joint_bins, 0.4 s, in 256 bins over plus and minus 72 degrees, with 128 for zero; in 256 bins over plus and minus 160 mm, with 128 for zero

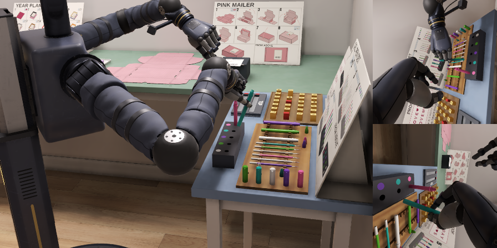R joints 36 75 -27 130 75 -49 -47, 505 -251 131, 72 -11 -69, 16 99 1, 0, tips 15 37 124, 16 57 125, 7 45 63, -10 42 56, -22 42 51. L joints 95 28 -74 109 83 -52 -11, 491 -79 226, 43 -23 -87, 3 97 -23, 9, tips 15 -30 124, 15 -63 125, 6 -44 74, -10 -40 66, -21 -39 60. Torso joints 560. Base. Camera -205 -1308 615, 40 83 -39, 89 -45 -5

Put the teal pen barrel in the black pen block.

104 153 130 143 105 175 132 2 128 128 128 128 128 128 128 128 128 128 128 128 128 128 128 128 128 128 128 128 128 128 24 128 128 128 128 128 128 128 128 128 128 128 128 128 128 128 128 128 128 128
